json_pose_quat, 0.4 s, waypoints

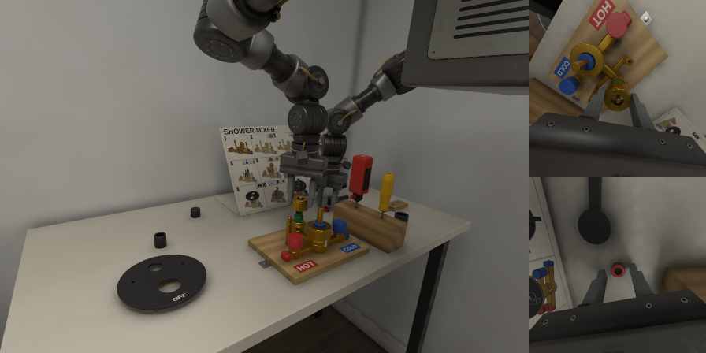R 551 -188 22, 0 0 -100, -96 -27 0, 40. L 438 37 119, 0 0 -100, 85 52 1, 42. Base. Camera -74 506 386, 79 -54 -29, -56 -83 4
{"right": {"position": [0.551, -0.188, 0.022], "rotation": [0.001, 0.796, -0.606, -0.001], "gripper": 0.040}, "left": {"position": [0.438, 0.037, 0.119], "rotation": [0.001, 0.490, 0.872, 0.002], "gripper": 0.042}, "base": [0.000, 0.000, 0.000]}

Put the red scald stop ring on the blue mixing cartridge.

{"right": {"position": [0.551, -0.188, 0.016], "gripper": 0.021}, "left": {"position": [0.438, 0.037, 0.087], "rotation": [0.002, 0.490, 0.872, 0.002], "gripper": 0.036}}
